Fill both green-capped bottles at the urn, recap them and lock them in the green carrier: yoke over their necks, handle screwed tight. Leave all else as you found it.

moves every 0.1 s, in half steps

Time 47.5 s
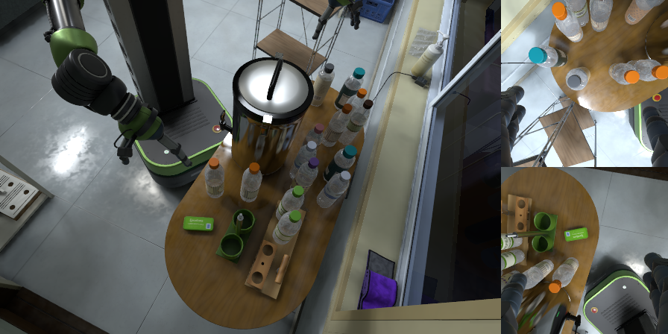C561 R456654335510599487401511512126t500425646i512574647m488574647e402580423 L586654468515599493407511464126t500575645i512426647m488426647e510579485

R498498501t500501500i500499500m500499500 L498498501t500499500i500501500m500501500
R502500512493494498500t500509500i500491500m500491500 L497492490498508494500t500491500i500509500m500509500
R505504529483484495500t500512500i500488500m500488500 L493484472496522485500t500488500i500512500m500512500
R508512552471470490500t500511500i500489500m500489500 L489472448494538474500t500489500i500511500m500511500
R511516571460458486500t500510499i500490499m500490499 L485462430493552465500t500489500i500511500m500511500
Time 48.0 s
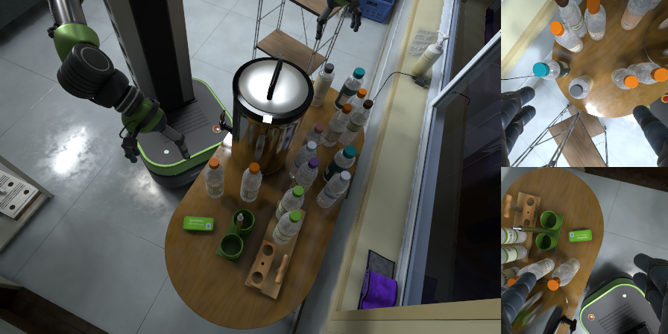C561 R458655341515596478401515500107t500437646i512561647m488561647e400580427 L585651462523597488405520477108t500563646i512438647m488438647e506579484

R515518583452450482500t500511500i500489500m500489500 L484454418492562461500t500489500i500511500m500511500
R517520586449446482500t500511500i500489500m500489500 L483452411492568461500t500489500i500511500m500511500
R517520586449446482500t500504500i500499500m500499500 L485452407493570462500t500489500i500511500m500511500
R517522586449446482500t500508500i500494500m500494500 L488452408493570462500t500489500i500511500m500511500
R517522586449446482500t500503500i500497500m500497500 L488452408494570464500t500489500i500511500m500511500
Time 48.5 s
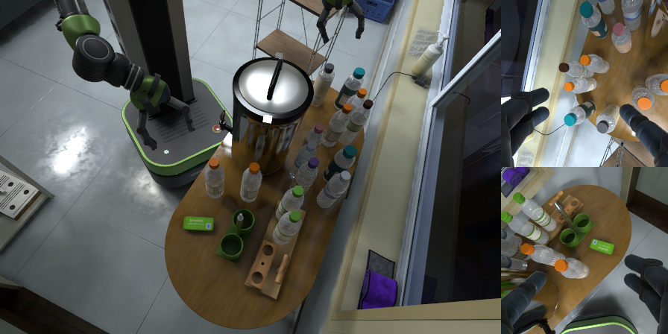C561 R462659358540580456412519456084t500449646i512551647m488551647e392578443 L582641442538586467414546522075t500547646i512455647m488455647e496580485

R517522586448446480500t500504500 L488450408495572465500t500489500i500512500m500512500
R518520583448446480500t500504500i500497500m500497500 L486448406495572465500t500489500i500512500m500512500
R518520583448446480500t500516499i500489500m500489500 L486448406497572467500t500488500i500512500m500512500
R518520583449444482500t500501500i500498500m500498500 L485450404497572467500t500495499i500504499m500504499
R518522583449444482500 L487450403498572468500t500485497i500511498m500511498
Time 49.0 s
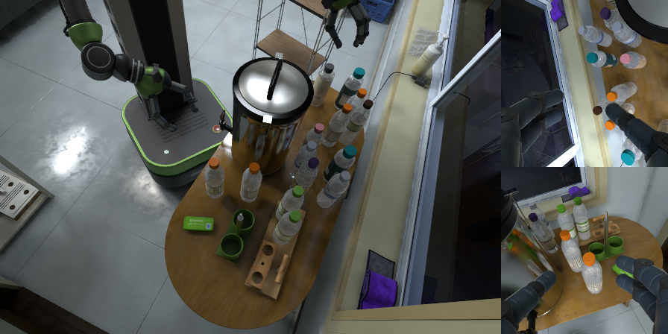C561 R467664376568554451440505420068t500458646i512543647m488543647e390577448 L580630421535576445451565558046t500532645i512469646m488469646e494580485

R518522580449444482500 L488448402499572467500t500495499i500504499m500504499
R518522580449446482500 L490446401501572466500t500487497i500510498m500510498
R520520579449446482500 L490446401503572465500t500504501i500498501m500498501
R519520582449446482500 L489446399504572466500
R519516572455450485500 L489446399505572465500
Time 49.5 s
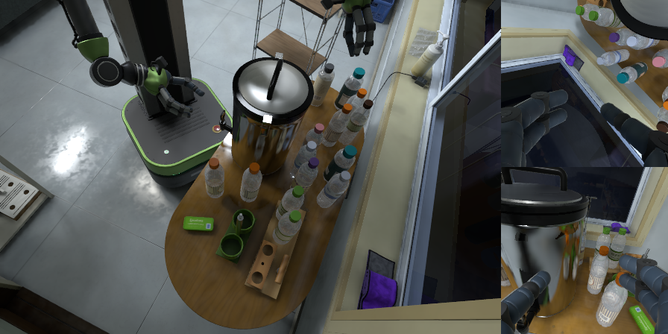C561 R472667392589530466471480407076t500453646i512546647m488546647e392579441 L577620401521570432499570572036t500526645i512473646m488473646e500580481

R513514558462460487500 L487444398507570464500
R508508539475472492500 L487444398508570463500
L487444398511570463500
R500502510 L488442395513570464500
R500500503 L486442393514568463500
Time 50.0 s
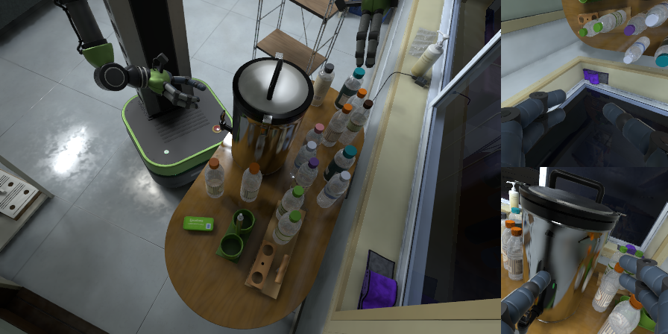C561 R474669400596520479487464407076t500453646i512546647m488546647e395579436 L574607376501573432558555560041t500529645i512471647m488471647e508577469

L487440390516566462500
L487440390517566461500
L487438390520566461500
L485440389523564461500
L485438389526564462500
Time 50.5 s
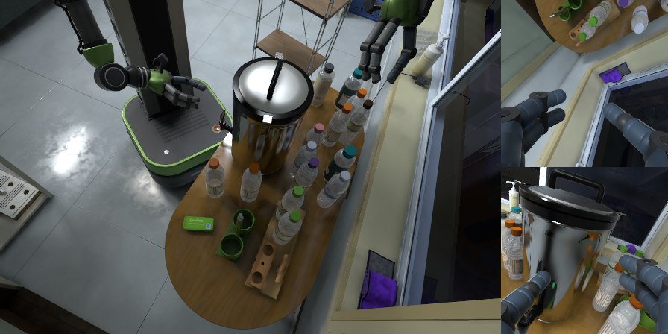C561 R474669400596520479487465407076t500453646i512546647m488546647e395579436 L571595352493583445593526527041t500529645i512471647m488471647e515570451

L484438387530562461500
L484438390533562461500
L484440390537560463500
L484444397543556471500
L487448403552552479500
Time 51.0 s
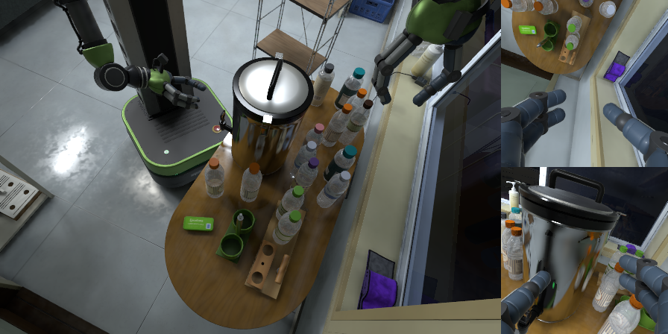C561 R474669400596520479487465407076t500453646i512546647m488546647e395579436 L568583329497596473599499486041t500530645i512471647m488471647e519554426

L489456419553542486500
L491464438547534491500
L493476462531522493500
L495486484516512498500
L497494500
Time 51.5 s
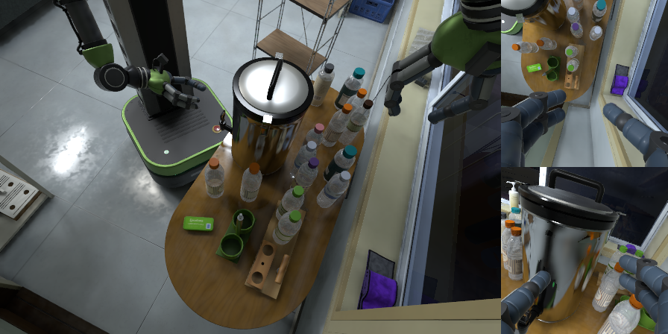C561 R474669400596520479487465407076t500453646i512546647m488546647e395579436 L567578318500600501594500466041t500530645i512471647m488471647e521527406

L499498506
hold
hold
hold
hold
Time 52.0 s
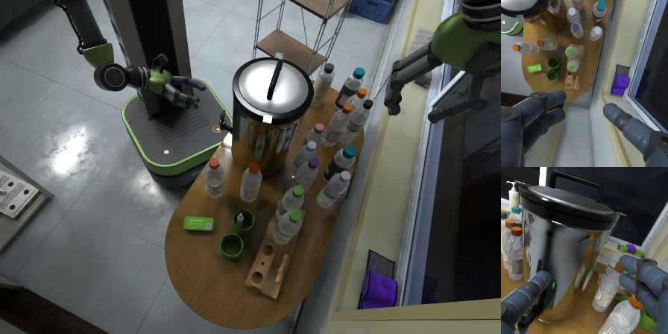C561 R474669400596520479487465407076t500453646i512546647m488546647e395579436 L567578318500600500594500466041t500530645i512471647m488471647e521527406

L499498506
hold
hold
L498498504
hold
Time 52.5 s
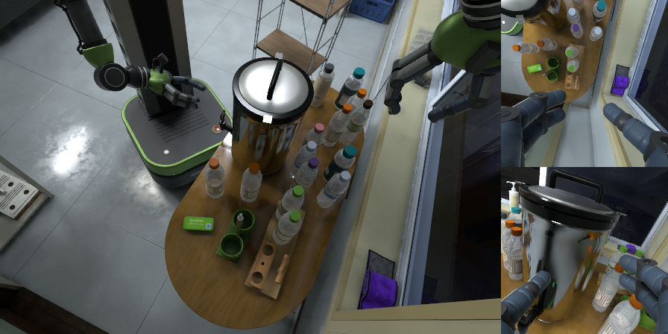C561 R474669400596520479487465407076t500453646i512546647m488546647e395579436 L567578319500600500594500466041t500530645i512471647m488471647e521527406

hold
B500499501
B499491504
B497477509
B495463515
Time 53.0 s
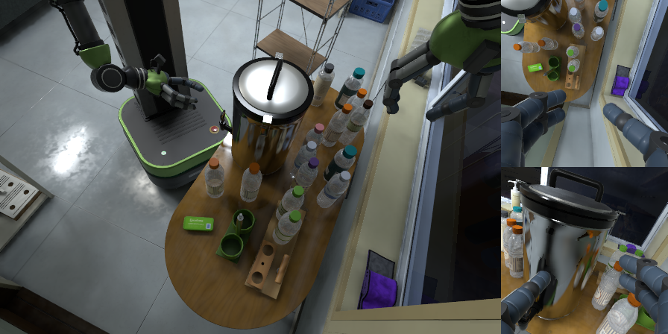C561 R471669399596520481489464407076t500453646i512546647m488546647e391579434 L566578319499600500595501468041t500530645i512471647m488471647e518528406

B494452519
B494445522
B494443523
B494447522
B495456518
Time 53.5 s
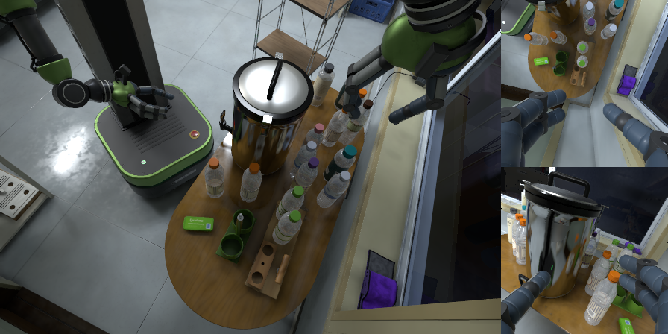C561 R450669388597519488496465406076t500453646i512546647m488546647e370579419 L550577316500600501597500475041t500530645i512471647m488471647e499527400

B496469513
B498485507
hold
hold
hold
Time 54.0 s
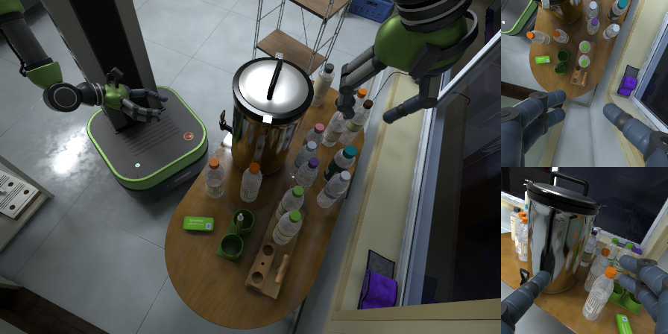C561 R448669387598520490498464407076t500453646i512546647m488546647e364579413 L549578317500600500597500477041t500530645i512471647m488471647e494528398

hold
hold
hold
hold
hold
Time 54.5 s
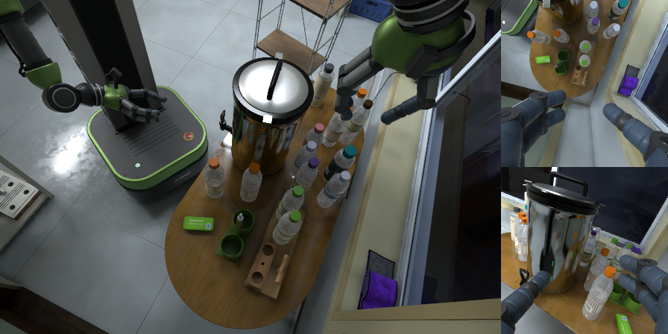C561 R447669387598520490498465406076t500453646i512546647m488546647e364579414 L548578316500600501597500477041t500530645i512471647m488471647e493528398

hold
hold
R498504501 L498502504
R498510501e502512499 L497508502e502506499
R498518501e502520499 L497518502e502516499
